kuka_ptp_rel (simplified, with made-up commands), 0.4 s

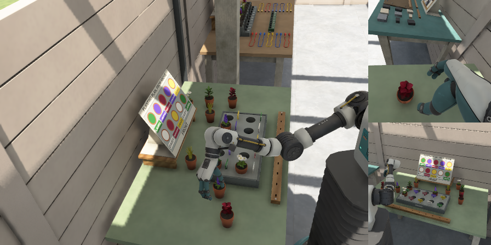R joints 66 -10 56 29 -94 -17, 655 -16 129, -23 26 -94, 77 64 -1, 68, tips 15 6 124, 23 88 125, 6 88 125, -10 40 66, -22 39 59. Torso joints 342. Base. Camera 757 853 1161, -1 -79 -61, -99 8 -9

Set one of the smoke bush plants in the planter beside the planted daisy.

PTP_REL {A1 -3.17, A2 -1.10, A3 2.20, A4 -1.26, A5 0.87, A6 -0.34}
GRIP(67.7)
